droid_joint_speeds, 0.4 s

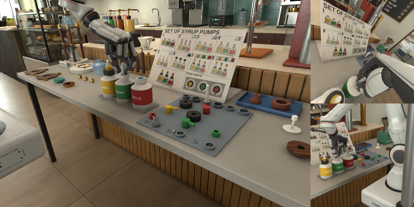R joints -15 11 119 -67 62 94, 580 4 138, 4 -2 -100, 45 -89 3, 14, tips 21 49 177, 34 83 178, 9 85 178, -14 60 82, -31 58 74. Torso joints 478. Base. Camera 19 -576 338, 73 55 -41, 59 -81 -4

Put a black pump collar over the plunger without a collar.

[0.00, -0.03, -0.01, 0.01, 0.03, -0.05, 0.81, 0.001, -0.013, 0.000, 0.000, 0.011, 0.000, 0.000, 0.012, 0.000, -0.001, -0.003, 0.017, -0.001, -0.002, 0.013, 0.001, 0.000, 0.000, 0.000]
